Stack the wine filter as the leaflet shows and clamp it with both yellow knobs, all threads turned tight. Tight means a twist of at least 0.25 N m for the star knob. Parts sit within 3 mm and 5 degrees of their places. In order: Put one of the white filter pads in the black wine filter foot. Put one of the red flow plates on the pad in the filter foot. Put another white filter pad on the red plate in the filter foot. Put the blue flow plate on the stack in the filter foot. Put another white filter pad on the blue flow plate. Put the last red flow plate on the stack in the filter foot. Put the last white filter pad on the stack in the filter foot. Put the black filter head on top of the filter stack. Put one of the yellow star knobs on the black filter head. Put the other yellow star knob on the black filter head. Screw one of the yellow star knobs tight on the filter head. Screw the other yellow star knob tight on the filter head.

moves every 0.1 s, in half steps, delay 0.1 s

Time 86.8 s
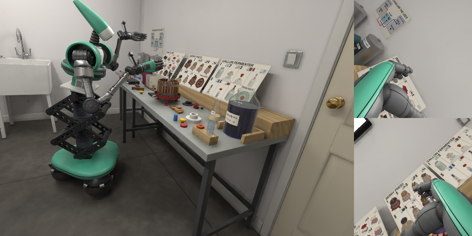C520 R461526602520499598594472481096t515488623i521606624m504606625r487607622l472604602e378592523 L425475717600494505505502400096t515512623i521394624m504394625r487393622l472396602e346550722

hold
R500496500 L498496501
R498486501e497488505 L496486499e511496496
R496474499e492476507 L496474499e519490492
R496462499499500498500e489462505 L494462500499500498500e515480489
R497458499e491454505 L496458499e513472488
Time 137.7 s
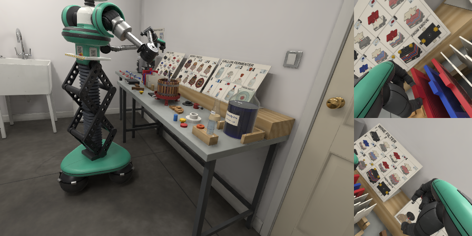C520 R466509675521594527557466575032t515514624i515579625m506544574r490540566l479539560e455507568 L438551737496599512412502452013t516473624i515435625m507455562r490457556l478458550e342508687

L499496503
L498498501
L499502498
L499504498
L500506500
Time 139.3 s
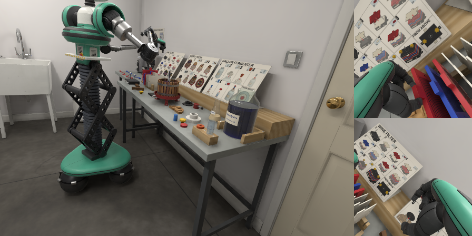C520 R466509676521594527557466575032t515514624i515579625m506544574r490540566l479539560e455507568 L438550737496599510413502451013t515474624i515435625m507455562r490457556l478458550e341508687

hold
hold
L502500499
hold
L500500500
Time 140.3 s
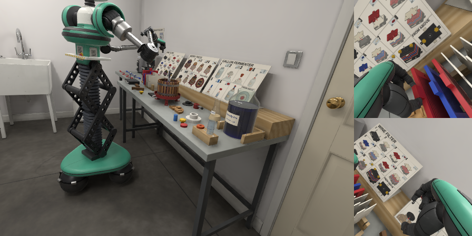C520 R466508675521594527557466575032t515514624i515579625m506544574r490540566l479539560e455507568 L438551737497599510413502451013t515473624i515435625m507455562r490457556l478458550e342508687

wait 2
L498502501
L498496501
L498494501
L500490500
hold
L499494498
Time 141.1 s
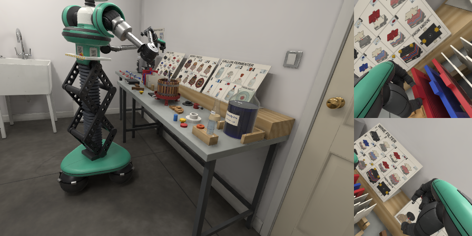C520 R466509676521594527557466575032t515514624i515579625m506544574r490540566l479539560e455507568 L438550738496599510413502451013t515473624i515435625m507455562r490457556l478458550e341508687

hold
hold
L500500500
L500502500500498500500
hold
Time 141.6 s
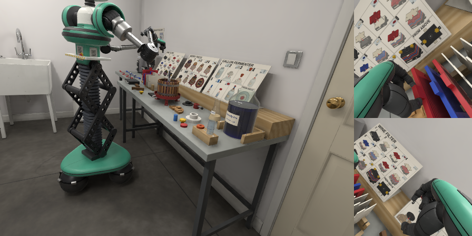C520 R466509676521594527557466575032t515514624i515579625m506544574r490540566l479539560e455507568 L438550737496599510413502451013t515473624i515435625m507455562r490457556l478458550e342508687

L500502500
L500504500
L500504500
L501504497
L499506498
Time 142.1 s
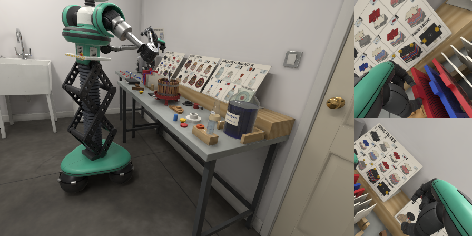C520 R466509676521594527557466575032t515514624i515579625m506544574r490540566l479539560e455507568 L438551738496599510413502451013t515474624i515435625m507455562r490457556l478458550e342508687

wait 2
L500502500
L500500500
L500496500
L500494500
L500494500
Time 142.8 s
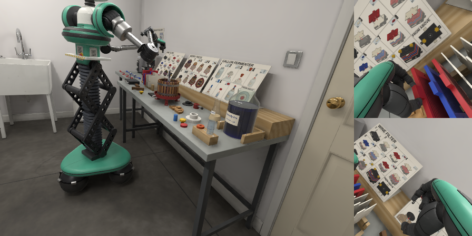C520 R466509676521594527557466575032t515514624i515579625m506544575r490540566l479539560e455507568 L438551737496599510413502451013t515473624i515435625m507455562r490457556l478458550e342508687

hold
hold
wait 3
L498496501
hold
hold
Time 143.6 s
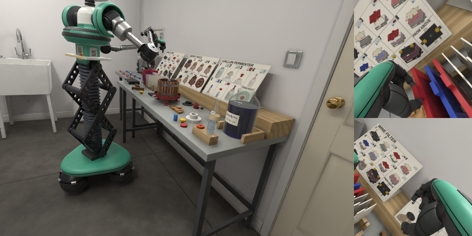C520 R466509676521594527557466575032t515514624i515579625m506544574r490540566l479539560e455507568 L438550738496599510413502451013t515473624i515435625m507455562r490457556l478458550e342508687

hold
L499500498502498499500
hold
hold
L498498501
hold
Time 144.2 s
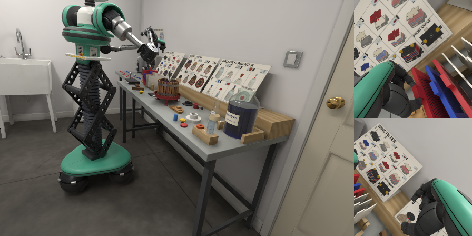C520 R466509676521594527557466575032t515514624i515579625m506544574r490540566l479539560e455507568 L438550737496599511413502450013t515473624i515435625m507455562r490457556l478458550e341508687

hold
L500502500
L500504500
L499506498
L499506498
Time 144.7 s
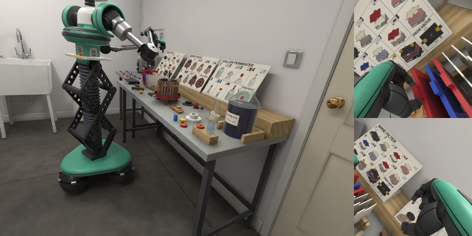C520 R466509676521594527557466575032t515514624i515579625m506544575r490540566l479539560e455507568 L438551738496599511413502450013t515473624i515435625m507455562r490457556l478458550e341509686

hold
hold
hold
L501502502
L501498502
L500496500
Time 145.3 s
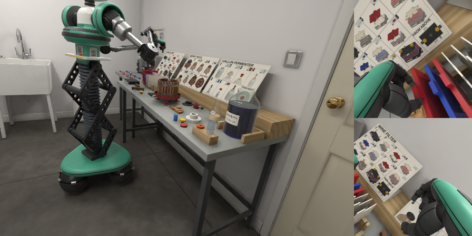C520 R466509675521594527557466575032t515514624i515579625m506544574r490540566l479539560e455507568 L438551737497599511413503450013t515474624i515435625m507455562r490457556l478458550e341509686

L500494500
hold
Lt505464485i507536482
hold
hold
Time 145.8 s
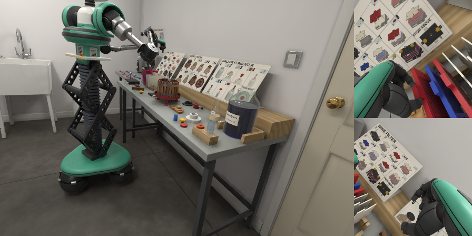C520 R466509676521594527557466575032t515514624i515579625m506544574r490540566l479539560e455507568 L438550737496599511413502450013t516474624i515435625m507455562r490457556l478458550e341508687

L500496500
L500494500499500503500
hold
L500498500500500500500
hold
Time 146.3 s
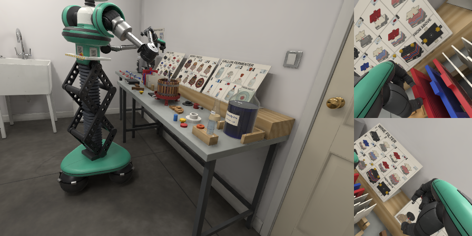C520 R466509676521594527557466575032t515514624i515579625m506544574r490540566l479539560e455507568 L438550738495599510413501450013t516474624i515436625m507455562r490457556l478458550e342508687

L499498498
hold
L500498500
L500498500500504500500
L502498499501508502500
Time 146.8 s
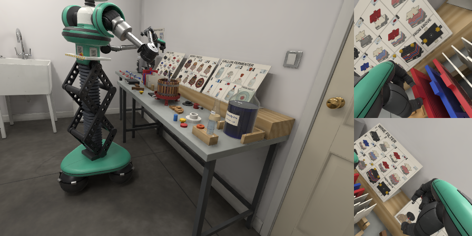C520 R466509676521594527557466575032t515514624i515579625m506544574r490540566l479539560e455507568 L438550737496599511412501452013t516474624i515436625m507455562r490457556l478458550e342508687

L502498499501506502500
hold
hold
L498500501
L498500501497502499500
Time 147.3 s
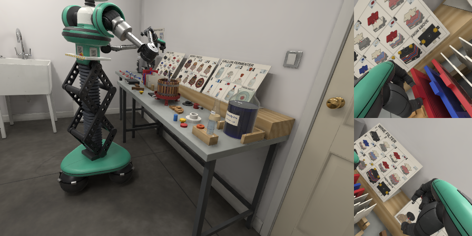C520 R466509676521594527557466575032t515514624i515579625m506544575r490540566l479539560e455507568 L438550738495599511412501453013t516474624i515436625m507455562r490457556l478458550e342507687

L498500501
hold
Lt503464485
hold
hold
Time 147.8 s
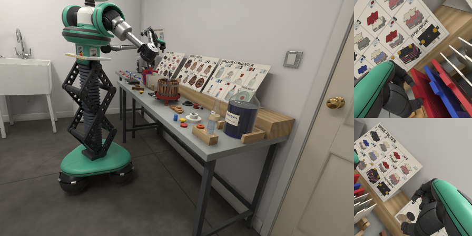C520 R466509676521594527557466575032t515514624i515579625m506544574r490540566l479539560e455507568 L438550738496599510411501454013t516474624i515436625m507455562r490457556l478458550e342507687

L500502500
L500506500
L499508498
L499506498
L500506500
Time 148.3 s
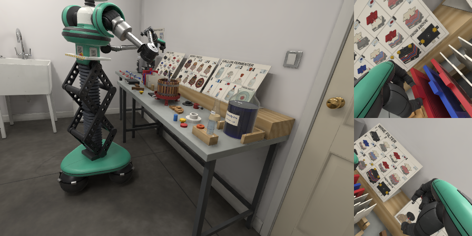C520 R465508675521594527557466575032t515514624i515579625m506544574r490540566l479539560e455507568 L438551738496599510411501454013t516474624i515436625m507455562r490457556l478458550e342508687

hold
L500506500
hold
Lt502467487i506533484
Lt501475492i505526490
L500504500t500481495i503520493
Lt499485496i499516495
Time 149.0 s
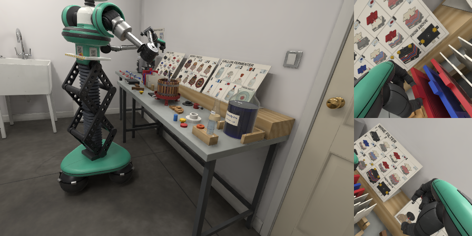C520 R465509675521594527557466575032t515514624i515579625m506544574r490540566l479539560e455507568 L438551738496599510411501454014t517474624i522436626m507455562r490457556l478458550e342508687

Lt497487497i496513496
Lt500489497i500511497
L498506501t502490498i501509498
L498508501t502491498i501508498
L500510500i501507498l500500501
L500514500t502492499m499500501r500500501
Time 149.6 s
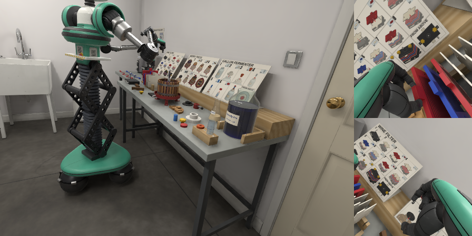C520 R466508675521594527557466575032t515514624i515579625m506544575r490540566l479539560e455507568 L438551738496599510411501454015t514476624i515436625m507455562r490457556l478458550e342507687

L499514498i501506499
L499514498t502492499m500500502r500501501l501501501
L500510500r500501501
L500506500t501493499
Li500505499m500501501r500500501l500500501
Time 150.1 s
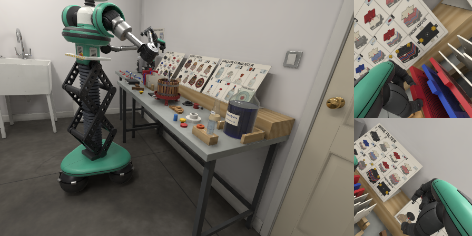C520 R465508675521594527557466575032t515514624i515579625m506544574r490540566l479539560e455507568 L438553738496599510411501454016t515476625i516436625m507455564r490458557l478459552e342508686

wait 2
L500504500t502483496i502514496m500500502r500501501l501500501
L500502500t503471491i504525490m500500501
Lt505461484i507535483m500499500r500500499
L500500500m500499498l500500499
Li507535483m500499498r500499498l500499498
Lt505462484m500500498
Lr499499499
hold
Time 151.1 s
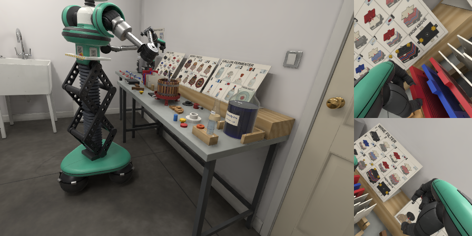C520 R466509676521594527557466575032t515514624i515579625m506544574r490540566l479539560e455507568 L438553738496599510411501454013t515474624i515436625m507455563r490457557l478458551e342508686

L500498500
L500494500
L500488500
L500482500
L500474500
L500468500e497490511
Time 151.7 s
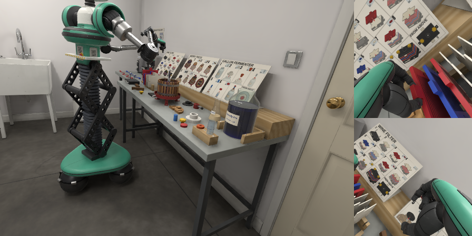C520 R466509676521594527557466575032t515514624i515579625m506544574r490540566l479539560e455507568 L438550738496599510411501454013t515474624i515436625m507455563r489457557l478458551e342507687

L500462500
L498458501
L500462500
L499472498
L499486498
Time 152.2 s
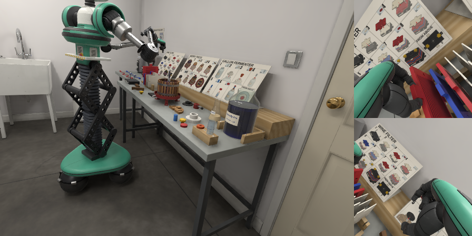C520 R466509676521594527557466575032t515514624i515579625m506544574r490540566l479539560e455508568 L438541738496599510411501454013t515474624i515436625m507455563r489457557l478458551e342505689

hold
hold
L496488501
L489476504
L475462506
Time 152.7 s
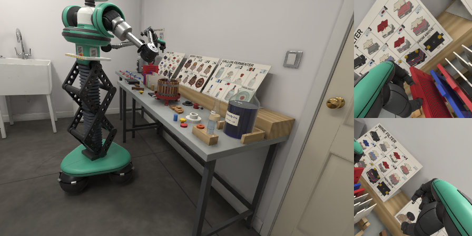C520 R466509676521594527557466575032t515514624i515579625m506544574r490540566l479539560e455508568 L438539738496599510411501454013t515474624i515436625m507455563r489457557l478458551e341504690

L460456506500504500500
L445448504500510500500
L430446503501516502500
L415452497501524502500
L407462491500534500500
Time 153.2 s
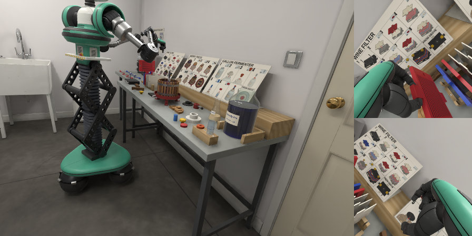C520 R466509676521594527557466575032t515514624i515579625m506544574r490540566l479539560e455508568 L424526739497599511408501462013t515474624i515436625m507455563r489457557l478458551e328507695

L404474486498542501500
R498500501 L402484482499546503500
R495502510498502501500 L401492478501550502500
R491506524496504501500 L401498476501552502500
R484512543495508504500 L401502476499552503500
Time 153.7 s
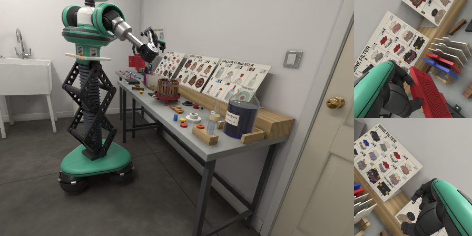C520 R465509678520595525558467575032t515514624i515579625m506544575r490540566l479539560e455508572 L396521734502599513400501506013t515474624i515436625m507455563r489457557l478458551e306510697

R478520557491512505500 L402506476499550503500
R471528574487516506500 L407508476499550503500
R466536588485518507500 L411510477499548503500
R462546595485518507500 L425510479499540503500
R460554594485520507500 L438508483499532503500
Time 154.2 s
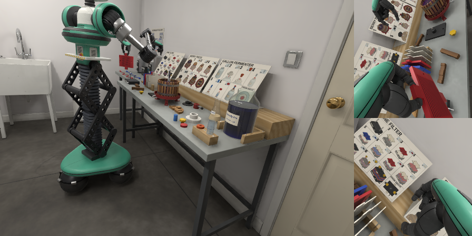C520 R458517695517598513569478569032t515514624i515579625m506544575r490540566l479539560e447510599 L374523729505599512410500544013t515474624i515436625m507455563r489457557l478458551e288509694

R463564589485522507500 L456506486498524501500
R467572581485520507500 L470504490498516501500
R472580571485520507500
R475582562485518507500 L495500497
R479574546489516505500e449468558
